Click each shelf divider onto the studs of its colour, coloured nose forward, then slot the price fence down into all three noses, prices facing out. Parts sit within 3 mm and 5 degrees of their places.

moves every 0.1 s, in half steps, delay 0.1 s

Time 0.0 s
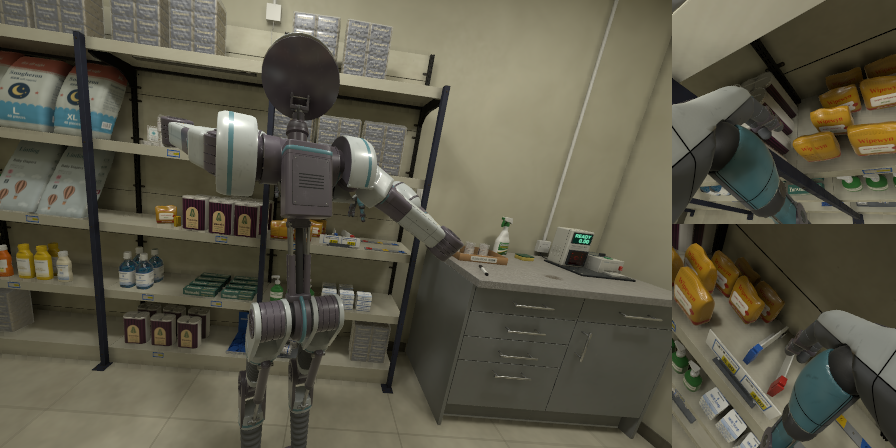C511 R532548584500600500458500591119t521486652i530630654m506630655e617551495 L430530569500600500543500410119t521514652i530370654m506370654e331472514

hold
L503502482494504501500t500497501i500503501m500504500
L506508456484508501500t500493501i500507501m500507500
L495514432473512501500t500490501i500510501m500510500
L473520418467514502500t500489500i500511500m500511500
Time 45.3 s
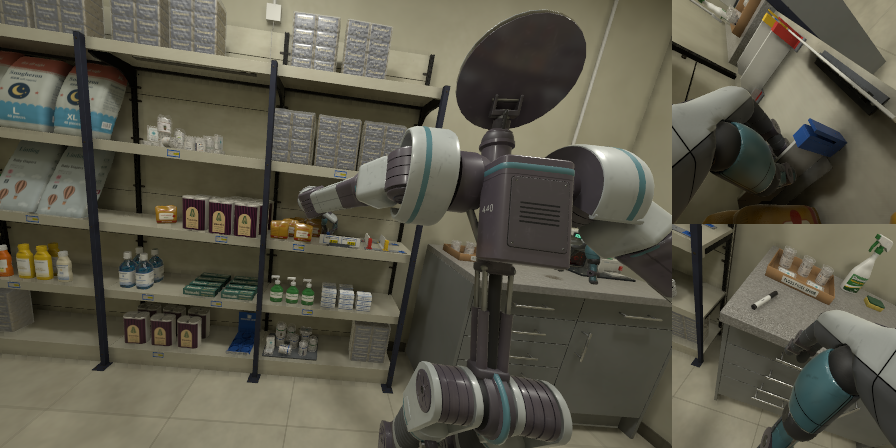C511 R732558470485599496505505600119t521486652i530630654m506630655e732563351 L493586627496594534400497497000t522451653i530433654m506433654e480525503

Li498534481m500518490
Lm495518490
Lt507451470m495519490
hold
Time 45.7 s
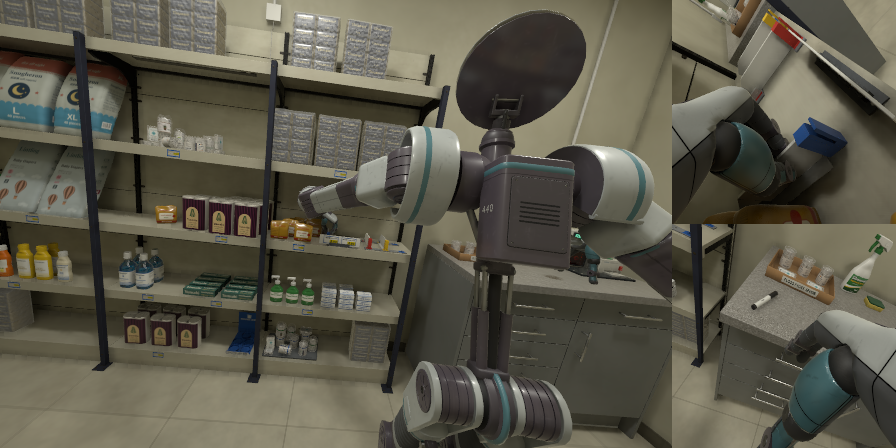C511 R732558470485599496505505600119t521486652i530630654m506630655e732563351 L493586627496594534400497497000t523450653i530434654m512433654e480525503

L506494501
L520480500500502498500
L543468498501502492500
L568464495501502486500e493502495
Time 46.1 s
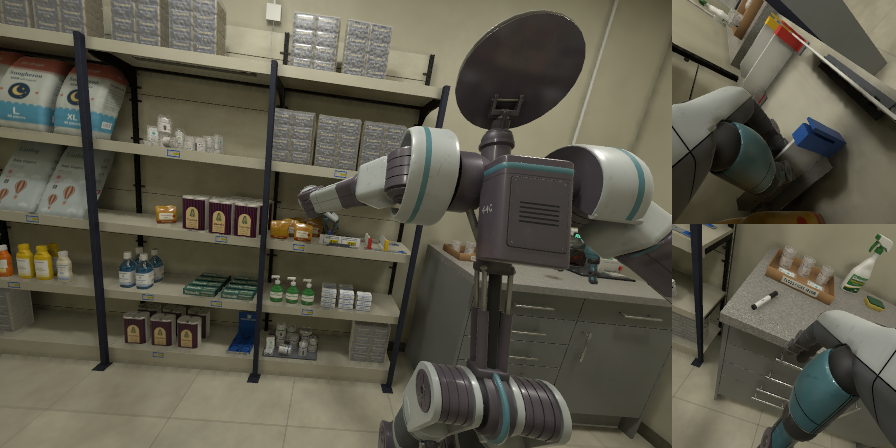C511 R732558470485599496505505600119t521486652i530630654m506630655e732563351 L496584627498594534400498498000t521450653i530433654m508433654e480525503

L587466492499502484500e497506495
L599464494499504482500e502512498
L603470493499504482500e508518500
L603472493499502482500e510518502
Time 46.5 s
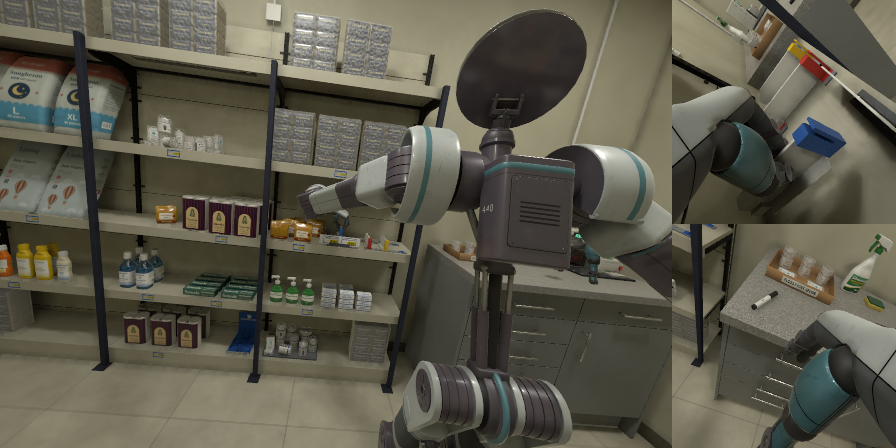C511 R732558470485599496505505600119t521486652i530630654m506630655e732563351 L515577626509594534400510500000t521450653i530433654m508433654e479526502

L603464495501502482500t509451471e512514502
L601468493501502484500e515516505
L603470493501502486500e517516505
L603470493500502488500e519512508
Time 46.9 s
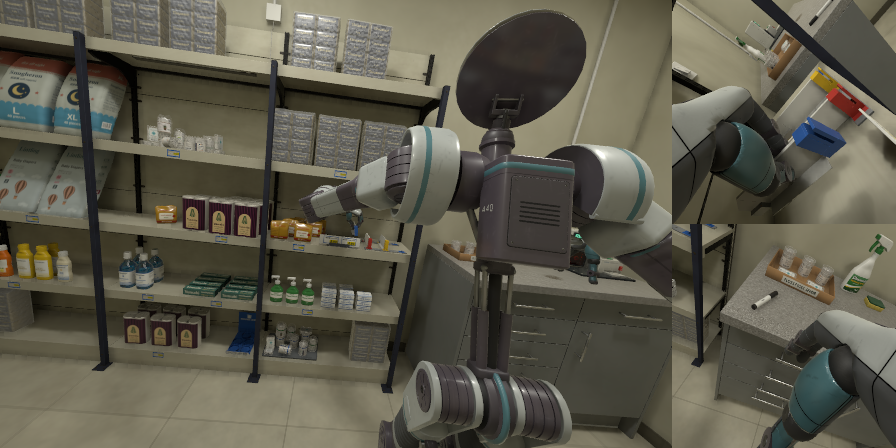C511 R732558470485599496505505600119t521486652i530630654m506630655e732563351 L537570625520592534402521501000t521450653i530433654m508433654e481530502

L605474493502502490500
L607476494501502492500
L607482494
L611490495e537506519
